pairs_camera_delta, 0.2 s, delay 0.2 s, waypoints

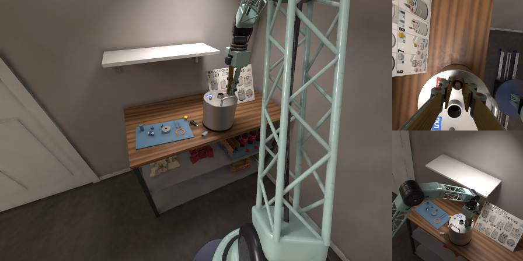R 221 -249 929, 0 76 65, 35 61 -71, 25. Camera 658, 0 -75 -66

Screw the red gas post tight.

position x=+0 y=+0 z=+0 rotation rx=+0.1 ry=+28.5 rz=+24.9 grip=-10
